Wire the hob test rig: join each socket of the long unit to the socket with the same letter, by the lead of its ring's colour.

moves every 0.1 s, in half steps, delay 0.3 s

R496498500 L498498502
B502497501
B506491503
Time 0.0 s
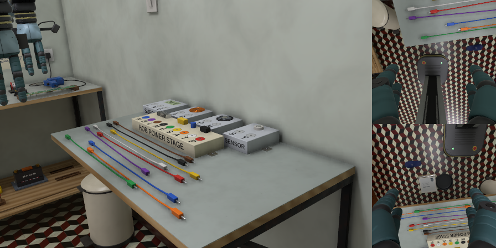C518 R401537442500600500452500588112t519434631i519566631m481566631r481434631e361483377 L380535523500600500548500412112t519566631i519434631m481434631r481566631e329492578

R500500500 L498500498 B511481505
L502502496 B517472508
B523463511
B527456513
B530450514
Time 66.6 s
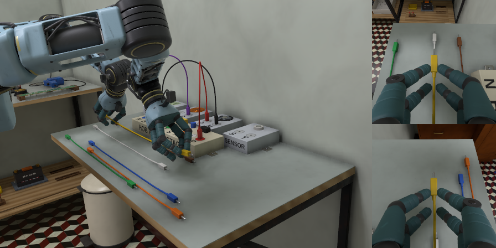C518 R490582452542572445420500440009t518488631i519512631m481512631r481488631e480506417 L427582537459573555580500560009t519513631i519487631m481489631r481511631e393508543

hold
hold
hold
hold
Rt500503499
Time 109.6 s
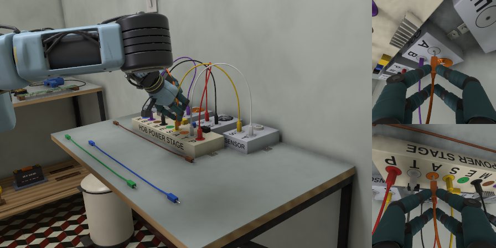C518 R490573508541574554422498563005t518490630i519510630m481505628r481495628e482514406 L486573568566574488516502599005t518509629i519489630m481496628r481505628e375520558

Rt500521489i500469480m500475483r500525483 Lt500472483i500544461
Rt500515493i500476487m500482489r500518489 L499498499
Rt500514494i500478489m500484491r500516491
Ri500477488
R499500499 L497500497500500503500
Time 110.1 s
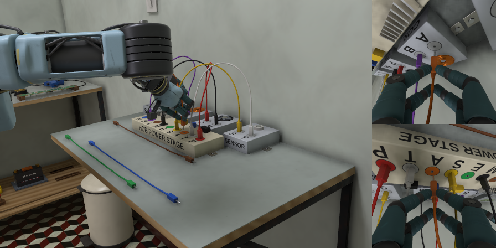C518 R493574511542572555422497563005t518490630i519511630m481505628r481495628e482516407 L489574567569572488514503599005t518509629i519489630m481496628r481505628e377522557

R500504497497500503500 L497504497499500507500
R500506497496500502500 L499508499
R500510497 L499512499499500504500
R500512497 L499514499
R499514499 L497514497
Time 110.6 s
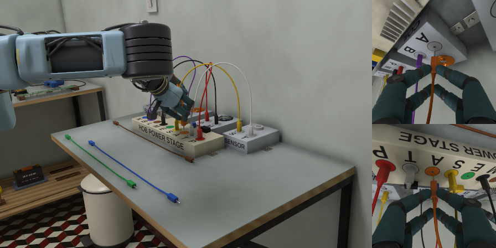C518 R493575511542573555422497563006t518489630i519511630m481505629r481495629e482516407 L489574567567573487514504599005t518510629i519489630m481496628r481505628e379522556

R499512499 L497512497
hold
hold
Rt500518491i500472484m500478487r500522487
Rt500521489i500468480m500474483r500526483
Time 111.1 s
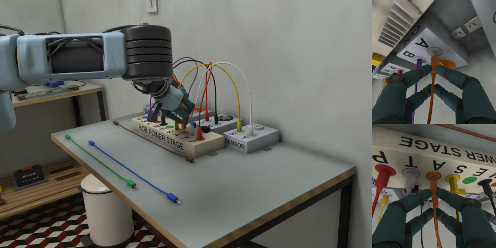C518 R493577511542573554422498563006t518489630i519511630m481505629r481495629e482518408 L489577567566574487514505599005t518510629i519489630m481496628r481505628e379523555

Rt501524486i500465475m500471478r500529478
Rt501528482i500460468m500466471r500534471
R499508499500500503500t500530480i500457464m500463467r500537467 L499506499
R500514500i500457463 L500512500
R501520501 L500520500
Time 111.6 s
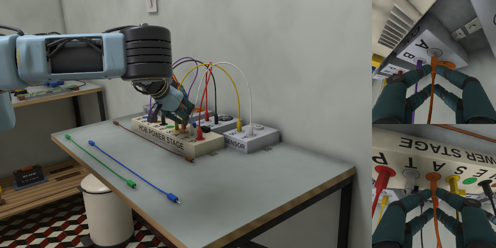C518 R493577511542573554422498563005t518490630i519511630m481505628r481495628e482518408 L489577567566574487514505599005t518510629i519489630m481496628r481505628e379523555

R504524501 L503522500
R504526501e499526501 L503526500
R506528503e499530499 L506528500
R506528503 L507524501
hold
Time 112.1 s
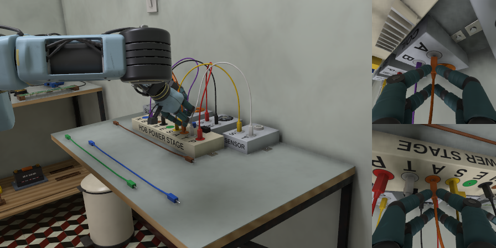C518 R493579511541573554422497563004t518490629i519511630m481505628r481495628e482519408 L489579567566574487514505599004t518510629i519489630m481496628r481505628e380524555

hold
Lt501471480i500543463
hold
hold
R506514503t501527484i500460468m500466472r500534472 L504516501t500484492i500526485m500521486r500479486
R506510503t501514493i500475485m500482488r500518488 L504512501t500501500i500500499m500499500r500501500
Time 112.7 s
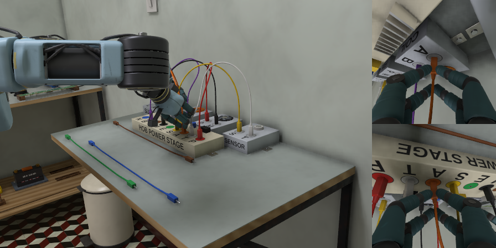C518 R493580511541573554422497563004t517491629i519511630m481505628r481495628e481522408 L489580567566574487514504599004t518509629i519489630m481496628r481505628e381526553

R504506501t501498500i500497498m500504500r500496500 L504508498t500503500i500498500m500498500r500502500
R501504499t501491502i500507501m500514503r500486503 L500504500t500501500i500499500m500499500r500501500
R488500483t501489502i500510501m500514503r500483503 L482496502499500499500t500502501i500499500m500498500r500502500
R472492466t501489502i500511501r500483502 L455486504t500506501i500496500m500493500r500507500
R456470445t500490502i500506501m500507501r500487501 L428466507i500495500m500490501r500509501e425468545
R445450435500496500500t500498500i500501500m500503500 L415446509501504501500t500506501m500490502r500509502e415460544
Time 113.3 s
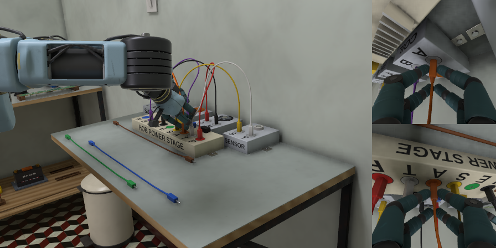C518 R493581511541574554423497563015t519485630i519516631m481514630r481486630e482522407 L489581568566574487514505599011t518512629i519485631m481493629r481508629e380526554

R445440438496482502500t500502500 L417440510503512506500m500493502r500507502e428460534
R451446447490468505500r500503500 L427444511505520510500t500502501m500496501
R462456459485458505500r500506500 L442456509508526512500
R468466464483456506500t500504500i500496500m500497500r500505500 L451466506509528514500i500501500m500499500r500501500
R468476467482454505500r500505500e493470466 L452476499509530517500t500495499i500508498m500509498r500492498
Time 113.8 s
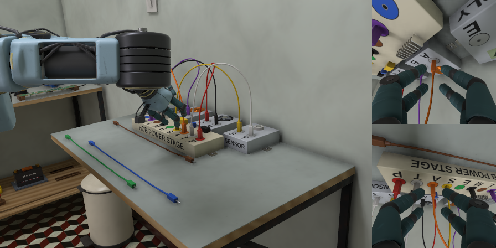C518 R484573500538574555419497559026t519478631i519521631m481520631r481473631e482519398 L475573570565575486517504598023t518519631i519480631m481482631r481518631e367520562

R466484463480454504500t500501500i500499500m500499500r500501500e493474469 L447484492509530517500t500498500i500503500m500502500r500498500
R463492455479454502500t500506498i500492497m500492497r500509497e492480473 L436490478509528517500t500493498i500511497m500511497r500489497
R463500446477454501500t500501500i500499500m500499500r500503500 L421498467511528518500t500501501i500499501m500499501r500501501
R464504442479454499500 L406502457512528517500t500501501m500497501r500503501
R464506436479454499500 L396506450512528517500
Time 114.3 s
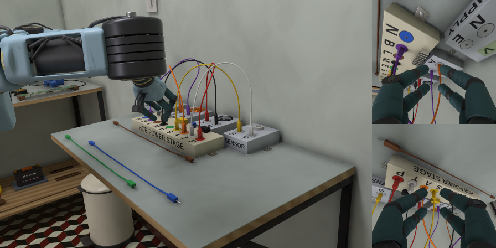C518 R476568491516583553404501528018t519483631i519517631m481517631r481481631e480512387 L463568569551583479538500592015t518516630i519485630m481486630r481514630e360515564

R466508433479456497500 L390510444512528517500r500503501
R468510432479456497500 L386512440512526519500
R468512432479456497500i500501500 L380514438512526519500
R468514432477454495500 L379514436512526519500
R468516429477454495500 L376516434513526518500
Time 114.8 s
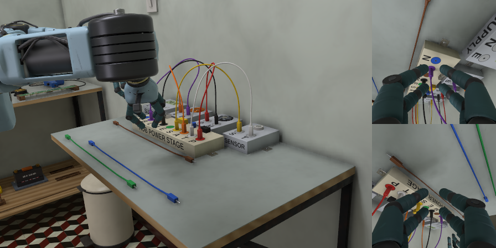C518 R468569478502590543400504495017t519483631i519516631m481516631r481483631e477512379 L442569559537590478555498583017t518517631i519484631m481483631r481517631e345512566

R469518428477456495500 L376516434513526518500
R471520429476456497500 L374520432515526519500e430502487
R471522429476458494500 L376524434513526521500e434504485
R472528430474458492500 L379530434513524521500e441508484
R475536436474462492500 L389538437513522521500
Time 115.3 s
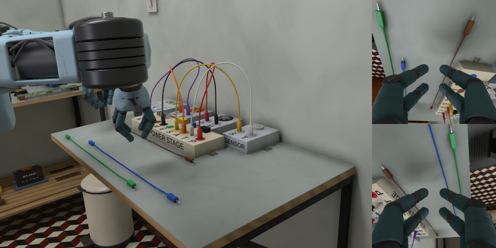C518 R462572464494596529406505466018t519483631i519517631m481517631r481483631e475513373 L418572547523596482569497573017t518517631i519483631m481483631r481517631e331513565

R481552453477472492500 L416552452515516519500
R488566472481484494500e514506524 L449564469513510515500
R494564489487492493500 L477564484509506511500
R498552496 L493552493506502505500
R499530499 L497532497
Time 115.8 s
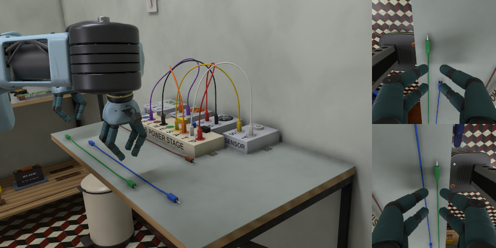C518 R457580451494599511419501442018t519483631i519517631m481517631r481483631e474514371 L396581536508599490579500561018t518517631i519483631m481483631r481517631e319515562

R497514497 L497514497501500501500
hold
hold
hold
hold
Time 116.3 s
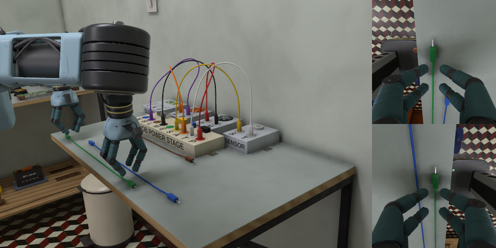C518 R457589450496600506420500440018t519483631i519517631m481517631r481483631e476515375 L394589534504600494580501560018t518517631i519483631m481483631r481517631e322516563

hold
hold
L500500497
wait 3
R496514499 L494512500501500499500
R494528500497500500500t500505500i500495500m500496500r500505500 L490524502t500495500i500505500m500505500r500495500
R494534500 L490530502501502499500
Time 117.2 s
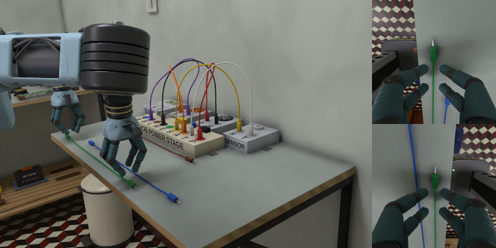C518 R457589450496600506420500440018t519483631i519517631m481517631r481483631e476515375 L394589534503600494580501560018t518517631i519483631m481483631r481517631e322516563

R496530499t500501500i500499500m500499500r500501500 L493528502501502499500t500498500i500501500m500501500r500499500
R497522497t500501499i500498499m500498499r500502499 L497522500t500498499i500502499m500502499r500498499
R499518499t500501500i500499500m500498500r500502500 L499518499t500499500i500501500m500501500r500499500
Ri500498500r500502500
Rt499500500i500499500m500500501 L499506499t500499500r500499500
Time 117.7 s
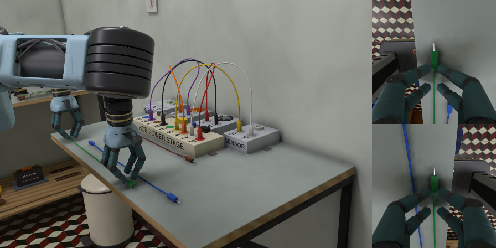C518 R456594451496600505420499440011t519487631i519514631m481514631r481486631e477517377 L393594535504600494580500559010t518513631i519487631m481486631r481514631e322517563

R499502499m500501500
hold
Li500501499
hold
R500492500499500499500 L500494500503500503500
R500478503493500493500 L501478501509500505500
R503466508487500488500t501501500m500499500 L506466505516498512500
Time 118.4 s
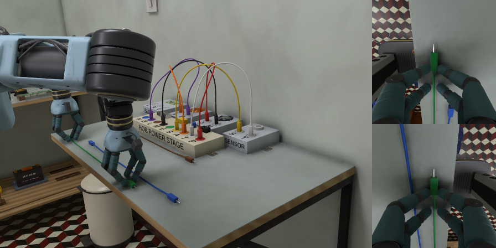C518 R456596450496600505420500440010t518487631i519513631m481513631r481488631e477518378 L393596535504600495581500559010t518512631i519487631m481487631r481512631e322518563

R505460513480500484500 L510458507523498516500
R511460518472500480500e522470588 L516460512528500520500
R515462525468500476500 L522462518532500524500e592476512
R521466530465500473500 L526466525535500527500e605472508
R524470536464500472500i499498500 L528470529536500528500e609474500
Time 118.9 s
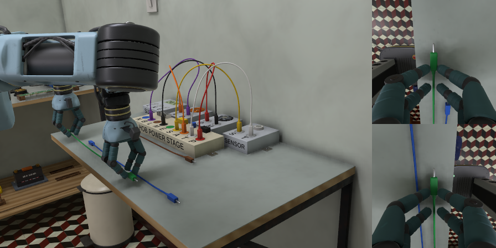C518 R457590452504600494420500440010t519487631i519513631m481512631r481488631e480515386 L394590536496600506580500560010t518512631i519486631m481487631r481512631e330516565

R527476536464500472500 L531476531538500527500e607476493
R527480539464498472500 L531480531538500527500
R530484539464500472500 L531484534538500527500
R531488540464500472500e474492613 L534488537538500527500
R530492539465500473500e466486610 L534492537538500527500
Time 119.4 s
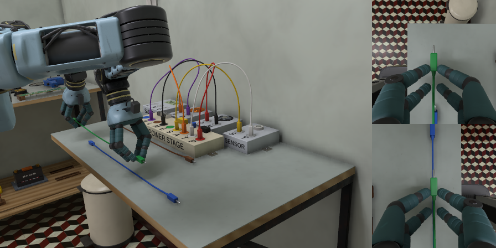C518 R463584459524592468420500440010t519487631i519513631m481512631r481488631e481509411 L400584543476592531580500560010t518512631i519487631m481487631r481512631e352511565

R530494539467498474500e459482606 L534494537536500526500e589486466
R530496536468498476500e454482596 L530496536533500523500e584484463
R527498530474500478500e456490582 L525498532530500520500
R522498523478500482500 L521498525525500515500
R516500518485500486500 L515500516519500512500
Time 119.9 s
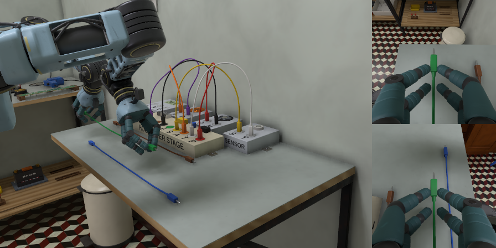C518 R470582466538576448420499440010t519487631i519513631m481512631r481488631e476507429 L406582551461576551580501560010t518512631i519487631m481488631r481512631e367509561

R510500512490498490500 L509500511512502508500
hold
hold
Li500501500
hold
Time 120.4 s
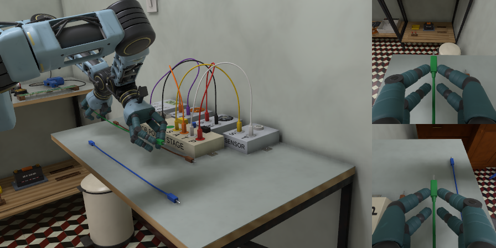C518 R474582471546564438420500440010t519487631i519513631m481512631r481488631e469507442 L410582556453563562580500560010t518512631i519487631m481488631r481512631e378509556

hold
R501490501t500509497i500487494m500488495r500512495 L501490501t500491496i500513495m500511495r500488495
R504480504t499520490i500471483m500472484r500528484 L503480506t500480490i500529484m500527484r500472484e501480496
R503476508501502501500t499529481i500459467m500461469r500539469e493486504 L509476511499498499500t500471481i500541468m500539469r500461469e501470496
R500478511504504501500t500530479i500457463m500464468r500536467e492480506 L512478514497498497500t501470479i500543464m500536469r500464468e500472494
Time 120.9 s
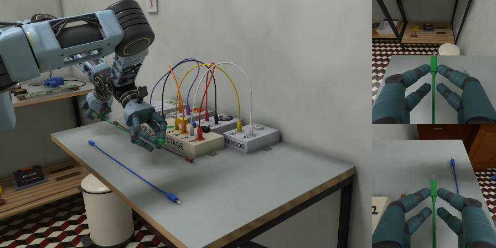C518 R474582471547563438420500440010t519487631i519513631m481512631r481488631e469507443 L410582556454563562580500560010t518512631i519486631m481488631r481512631e379509556

R498482514509506505500t500530480m500464469r500536468e492474503 L517482514490498493500i500543464m500536469e493480502
R493486516516508509500e500476492 L520484513484498488500t500471481
R491488516525512515500t500529481 L523486513478496482500i500544463
R492488514530514520500i500457462 L525486515472496477500
R492486514536516523500 L526486516468494476500
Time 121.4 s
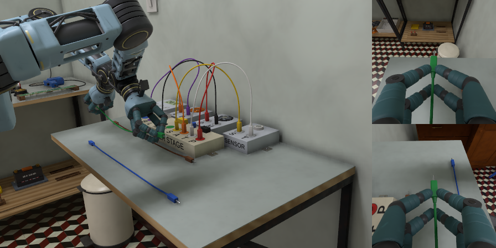C518 R474577474543567440418500442004t518491629i519511630m481505628r481495628e468503443 L413577559455567559579500561005t519509629i519488630m481495627r481504628e377504556

R492486514538518524500 L527486515465494473500
R492488514540518524500 L529488516465494470500
R492488517542518523500 L529488519466492469500
R491486522542518520500 L532486522466492469500
R490484526542520517500e524510445 L536484523468490467500
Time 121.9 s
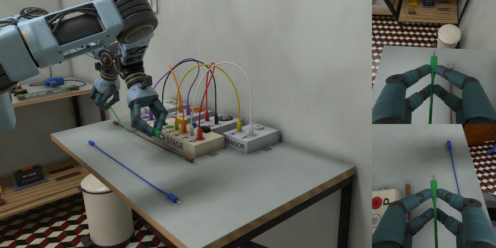C518 R472576478527584453413500451004t519491629i519511630m481505628r481495628e472500435 L419576562465584541577501564004t518509629i519488630m481495627r481504628e370503559

R487484532540524516500e520512453 L540482524471486467500
R489486536540528513500 L543482524472482468500
R487486540537532510500 L543484524473478470500
R489486541536534509500 L543484521475476471500
R487486543534536507500 L543486521479474472500
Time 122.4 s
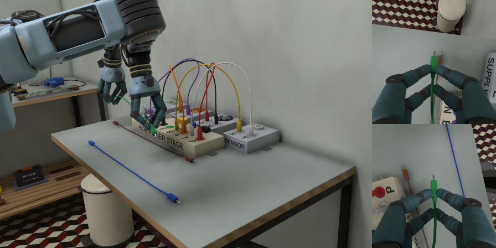C518 R470573484509597478406501465004t519491629i519511630m481505628r481495628e477500424 L427573566484597518572499570004t518509629i519488630m481495627r481504628e361504563

R487486543534536504500 L543486521481472474500
R490486543534538504500 L542486520481470474500
R490486543533538503500 L542486520481470474500
R490488543533538503500 L542488520482468472500
R490488543534538502500 L543488521485466472500
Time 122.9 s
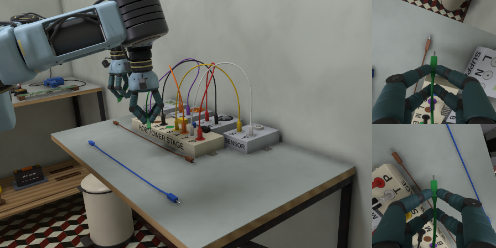C518 R467570495502600505400502493004t519491629i519511630m481505628r481495628e479502418 L438570571504600498556500583004t518509629i519488630m481495627r481504628e359507564

R493490540534536499500 L546490521488464469500
R496490537534534496500 L546490521490464469500t501472482i500544462
R500494533532530495500 L542494520493462469500
R502496530529528492500t500528482i499456461 L537494518496460469500
R507500525528524491500 L533498517498458470500
